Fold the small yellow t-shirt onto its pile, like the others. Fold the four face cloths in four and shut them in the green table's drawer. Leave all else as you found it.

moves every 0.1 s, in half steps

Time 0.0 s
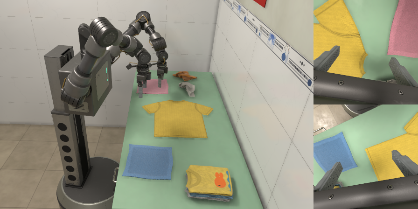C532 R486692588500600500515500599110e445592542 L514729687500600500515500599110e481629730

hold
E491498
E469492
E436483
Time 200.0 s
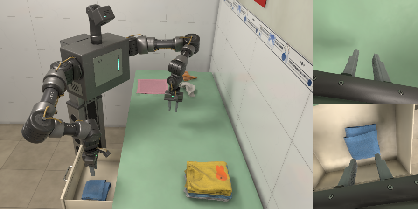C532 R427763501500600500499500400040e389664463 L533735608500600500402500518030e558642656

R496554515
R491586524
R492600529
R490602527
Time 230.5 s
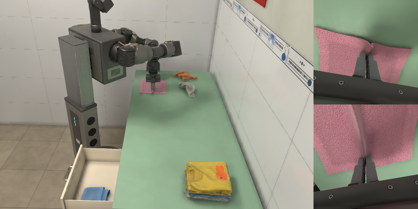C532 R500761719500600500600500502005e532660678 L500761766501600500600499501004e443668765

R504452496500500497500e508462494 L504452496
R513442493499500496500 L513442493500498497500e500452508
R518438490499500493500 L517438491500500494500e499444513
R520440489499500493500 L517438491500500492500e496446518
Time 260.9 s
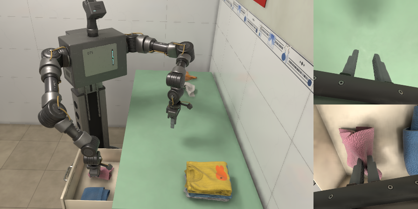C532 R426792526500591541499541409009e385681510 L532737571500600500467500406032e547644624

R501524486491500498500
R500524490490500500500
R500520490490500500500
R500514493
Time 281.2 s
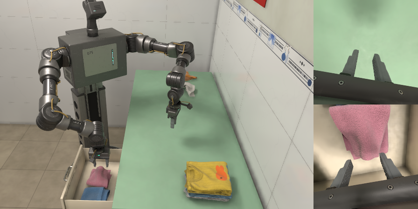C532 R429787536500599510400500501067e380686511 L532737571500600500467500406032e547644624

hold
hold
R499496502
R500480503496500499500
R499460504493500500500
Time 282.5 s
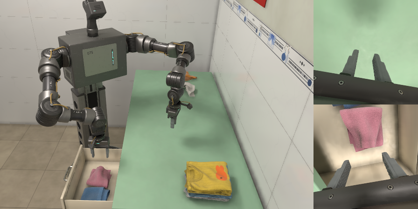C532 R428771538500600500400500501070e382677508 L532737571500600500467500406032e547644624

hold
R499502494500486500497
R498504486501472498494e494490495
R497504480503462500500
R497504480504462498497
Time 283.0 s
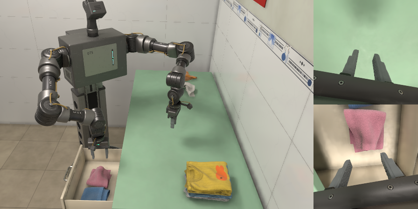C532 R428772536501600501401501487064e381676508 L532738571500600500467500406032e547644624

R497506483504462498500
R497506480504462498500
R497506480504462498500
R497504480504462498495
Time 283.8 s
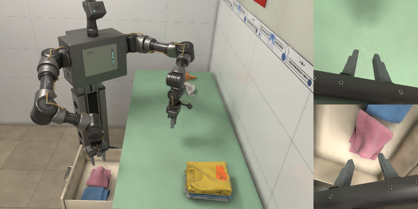C532 R427774529501600507420504440053e378674506 L532737571500600500467500406032e547644624

R497506480502464497500
R496506482504462498500
R499512482502462497500
R500518480504460495497
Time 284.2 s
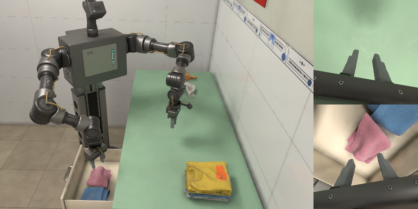C532 R427775526500600509435507425050e377673506 L532737571500600500467500406032e547644624

R498522479505458494500e500498500
R497524478506458495500
R499522477505458494500
R498524479505458494496
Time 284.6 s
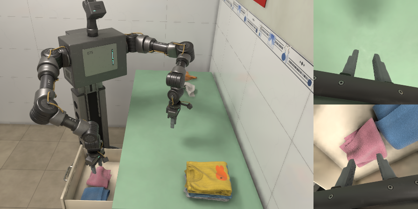C532 R426780521501599513461512409047e378673506 L532737571500600500467500406032e547644624

R498522479505458494500
R497524478505458494500
R499522477504458495500
R498522479504462495500
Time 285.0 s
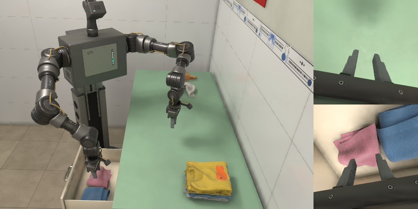C532 R426784517501599516488516402043e380674507 L532737571500600500467501406032e547644624

R499514487502474497500
hold
hold
hold
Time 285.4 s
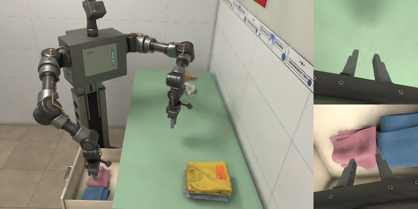C532 R426786515500599517500517401043e381675507 L532737571500600500467500406032e547644624

R500514500500510500497
R503528500500518500500
R504538498500524500497
R505536496500522500500
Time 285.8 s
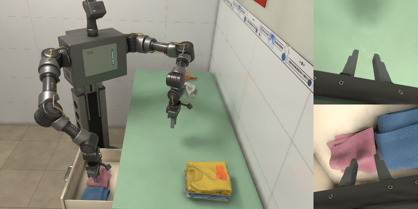C532 R426791515502599517489517402037e381679509 L532737571500600500467500406032e547644624

R501534498500514500500
R502528501
R500524500
R500524500
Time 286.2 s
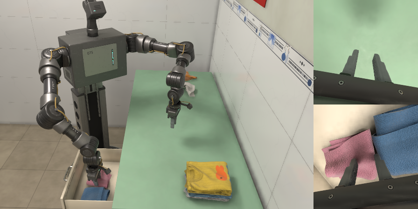C532 R427797515503598517484517403037e382683510 L532737571500600500467500406032e547644624

R500524500
R500522500500502500495
R500514503
R499506504500500500490
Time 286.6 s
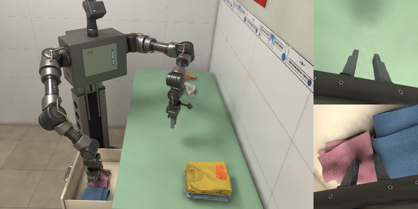C532 R427800515503598517484517403027e383686512 L532737571500600500467500406032e547644624

R500500507
R500500507500500500496
R501500506
R501500506500500500495
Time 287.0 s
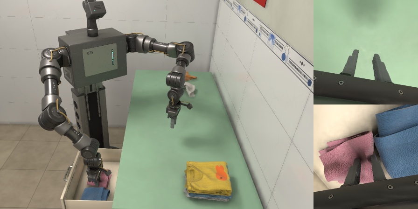C532 R427800516503598517484517403019e383686512 L532737571500600500467500406032e547644624

R501498506
R501498508500500500495
hold
R501500508500500500495
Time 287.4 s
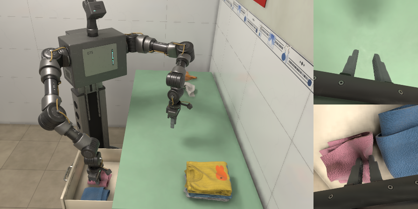C532 R427800517503598517484517403011e383686512 L532737571500600500467500406032e547644624

hold
R500500507
hold
R500500503500500500494
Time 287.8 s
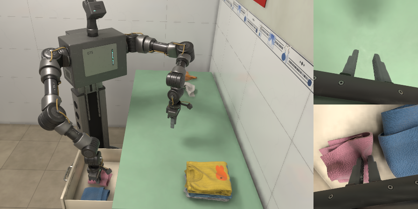C532 R427800518503599517484517403008e383686512 L532737571500600500467500406032e547644624

R502500501500500500494
hold
hold
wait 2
R499490502
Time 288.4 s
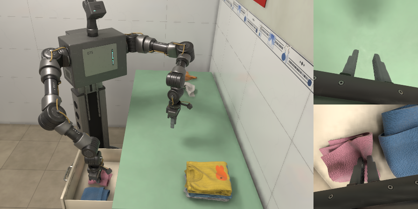C532 R427800519503598517484517403008e383686512 L532737571500600500467500406032e547644624

R498472509
R501456513
R501448516
R500450517
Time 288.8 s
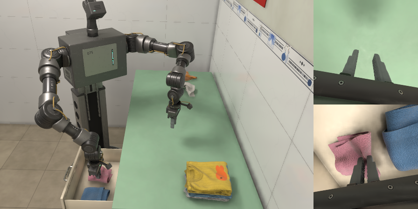C532 R427792521503599517484517403008e381682510 L532737571500600500467500406032e547644624

R499454522497498500500
R500458527494496501500e500468490
R500460530492494501500
R500460530493494502500
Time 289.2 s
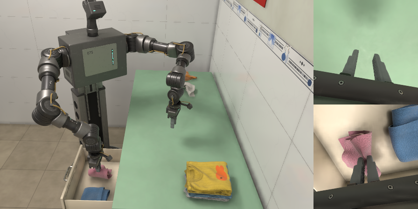C532 R427784526502599513487513402008e380676507 L532737571500600500467501406032e547644624

R500460530494494501500
R500460530493494500500
R500464534492494501500
R500466537489492502500
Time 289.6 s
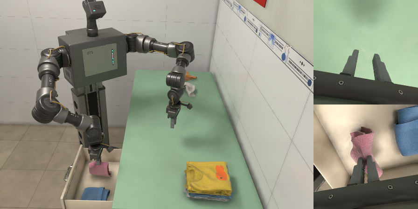C532 R427777531502600509490509401008e381671506 L532737571500600501467501406032e547644624

R500466540489492502500
R500464540489492502500
R500464540492494501500
R499472532492494501500
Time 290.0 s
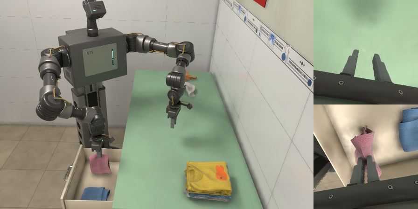C532 R427771539500600502494502400007e385668507 L532738571500600500467500406032e547644624

R501484518
hold
hold
hold
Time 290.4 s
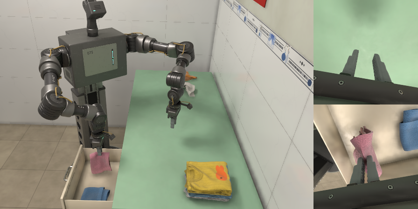C532 R427769541500600500496500400007e388667507 L532738571500600500467500406032e547644624

hold
hold
hold
hold
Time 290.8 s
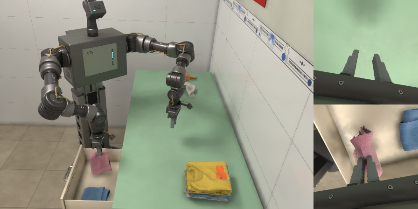C532 R427769541500600500496500400007e388667507 L532737571500600500467500406032e547644624

R498504516506498499500
R498508533512496501500
R497512545516494499500
R498512543516494499500
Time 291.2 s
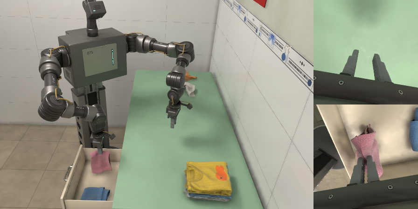C532 R427770547500600507498507400007e387669508 L532737571500600500467500406032e547644624

R498514523517496500500
R499518502520498500500
R499520487523500499500
R497522483523500499500
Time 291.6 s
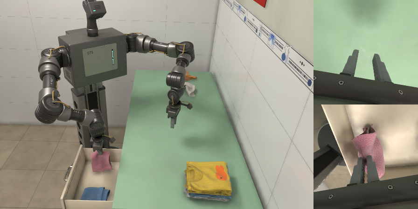C532 R427774547500598520499520402007e383672507 L532737571500600500467500406032e547644624

R500518480521500498500
R502516474518500499500
R501516471520500500500
R500518470520500500500
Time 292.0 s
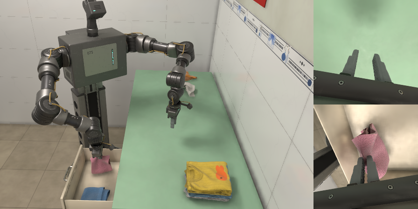C532 R427777543500595532500532405007e379674507 L532737571500600500467500406032e547644624

R499520467517500500500
R498520466513500499500
R499520464510500500500
R499522464510500500500
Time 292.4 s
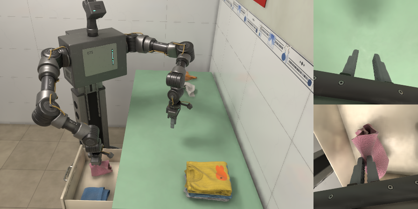C532 R427781536500591540500540409007e379677508 L532737571500600500467500406032e547644624

R500524466508500499500
R500526466507500500500
R499526467506500499500
R501524468504500501500
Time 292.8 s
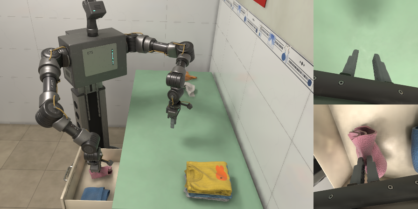C532 R427786529501589545500545411007e382680509 L532737571500600500467500406032e547644624

R499526472
R499526477
R500526480
R500526480
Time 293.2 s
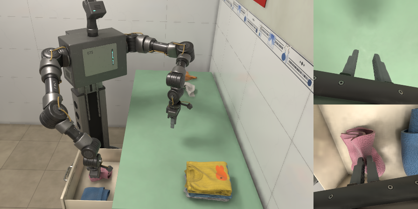C532 R427790525500589545500545411007e386683511 L532737571500600500467500406032e547644624

R499524484498500499500
R499524487496500499500
R500522490496500499500
R502520491494500501504
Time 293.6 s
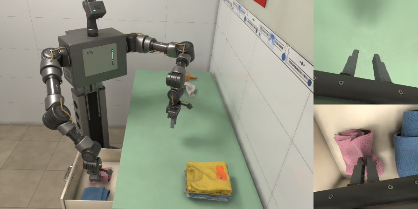C532 R427795523501590543500543410007e388686513 L532737571500600500467500406032e547644624

R499514492494500501500
R499508492494500501509
R498504489494500501500
R500502490496502499511
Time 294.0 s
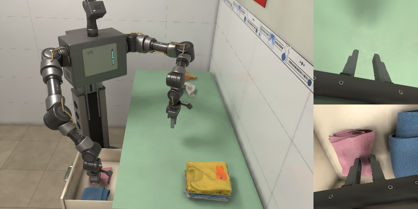C532 R427797521500592540500540408028e389687514 L532737571500600500467500406032e547644624

R500500490496500499500
R500498490496500499500
R499488487494500501500
R500478483493500500500
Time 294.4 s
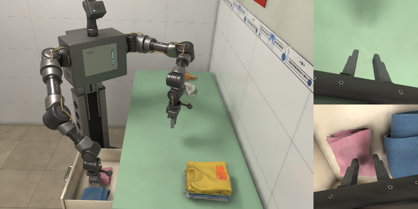C532 R427796518500593537499537407032e388686513 L532738571500600500467500406032e547644624

R500470480493500500500
R500466483493500500504
R500458490490500500500
R501448498484500501506
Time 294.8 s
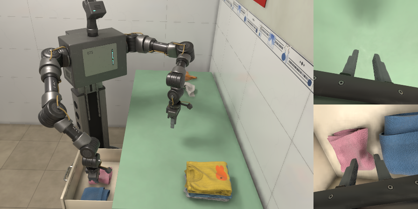C532 R427789516500595531500531405038e385680510 L532738571500600500467501406032e547644624

R504442505480500500500
R502442507480500500500e480448480
R501442508480500500500
R502448507480500500500
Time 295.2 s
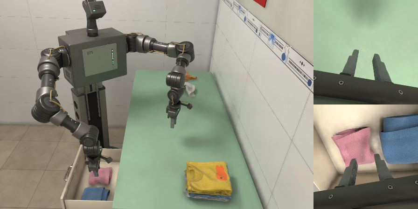C532 R427778517500598518499518402038e380671506 L532737571500600500467500406032e547644624

R499464504
R499484502494500501503
hold
hold
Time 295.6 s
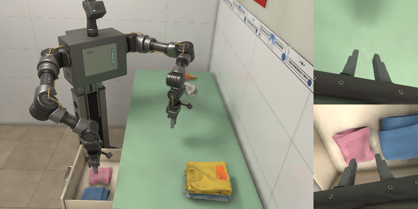C532 R427775517500599514499514401041e379667505 L532737571500600500467500406032e547644624

hold
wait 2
R501522513493500500487
R501542526487500501475
R502558538483500500500
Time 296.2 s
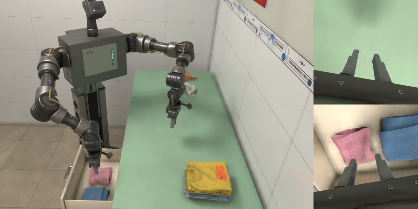C532 R427777518500599512499512401041e381670506 L532737571500600500467500406032e547644624

R501556536483500500471
R503556537483500500500
R502554534483500500500
R501546523487500501500
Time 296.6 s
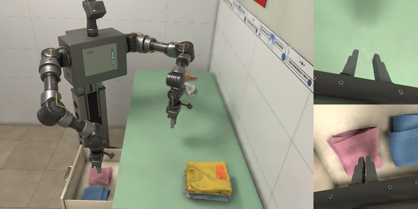C532 R428788525500600500499500400004e385678510 L532737571500600500467500406032e547644624

R500536510
R500530503497500500500
R499530502498500499500
R499528502
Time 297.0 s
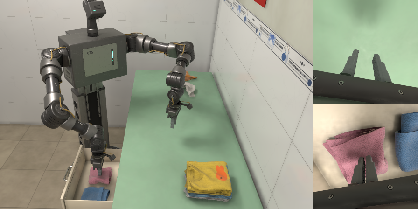C532 R428796527500600496499496400004e387683512 L532737571500600500467500406032e547644624

R500526500498500499509
R501518498
R502506491498500499518
R500500490
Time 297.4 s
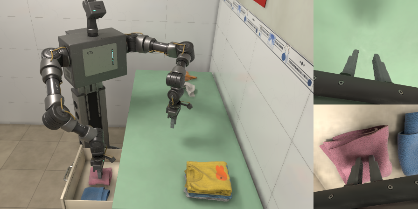C532 R428799527500600495499495400022e388686513 L532737571500600500467500406032e547644624

R499498487500500500509
R499500487
R499500487500500500510
R499500487
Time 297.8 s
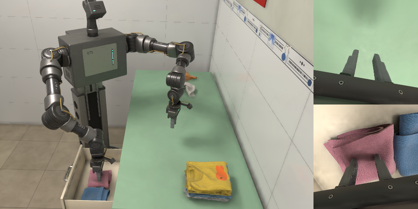C532 R428799525500600495499495400041e387686513 L532737571500600500467500406032e547644624

R499498487500500500509
R499498487
R501500488500500500508
R501500488
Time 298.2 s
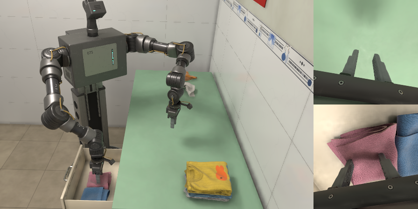C532 R428799522500600495499495400057e387685513 L532737571500600500467500406032e547644624

R500496490
R500482493
R500466497
R500454500
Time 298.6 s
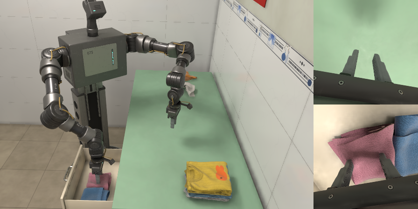C532 R428796521501600495499495400057e386683511 L532738571500600500467501406032e547644624

R497448500500500500497e499460484
R499434504502500501500
R497420508506500502496
R497410510509500502500
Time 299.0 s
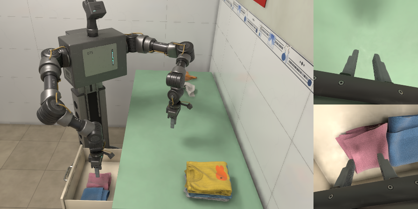C532 R428784522500600496499496400050e385674508 L532738571500600500467500406032e547644624

R496414509507500500500
R498442506
R500474503503500500500
hold
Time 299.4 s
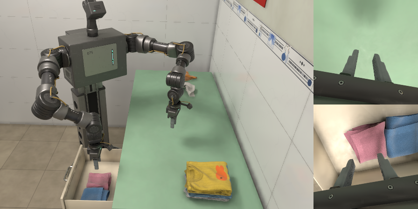C532 R427772523500600499500499400050e382666505 L532737571500600500467500406032e547644624

hold
hold
R501462498500504500494
R504424498500510500490
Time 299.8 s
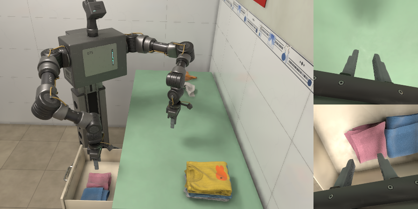C532 R427772523500600500499500400050e381665505 L532738571500600500467501406032e547644624

R508394496500514500500
R508394496500516500500
R510396483500522500500e494424495 Le498500499
R511400471502528501500
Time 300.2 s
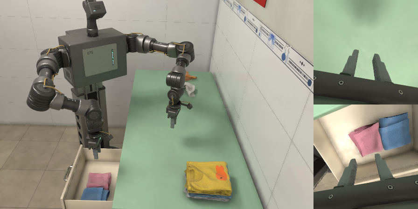C532 R429751522501600500488500401040e379652504 L532737571500600500467500406032e547644624

R513402462500532503500
R512408464502532501500
R509438474500522500500
R504472488
